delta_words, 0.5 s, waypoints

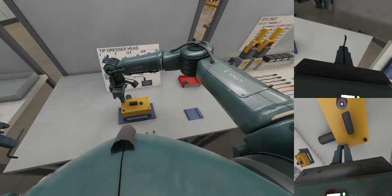R -138 436 353, -1 100 0, 5 0 -100, 8. L -459 351 94, 0 100 0, -98 0 -18, 4. Base. Head -10 50. Camera 1399, 0 77 64, 100 0 0

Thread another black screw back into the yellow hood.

R down 1 open 12 L right 0 close 3 B500500500 E500500
